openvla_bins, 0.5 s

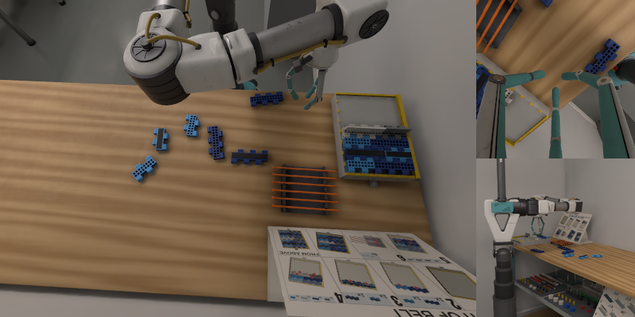R 198 -182 660, 2 42 91, -17 -89 42, 33, tips 0 -29 200, 17 10 199, -17 10 200. Base. Camera 682, 0 -34 -94

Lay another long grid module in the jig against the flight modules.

76 113 134 140 121 115 47 128 128 128 128 128 128 128 128 128 128 128 128
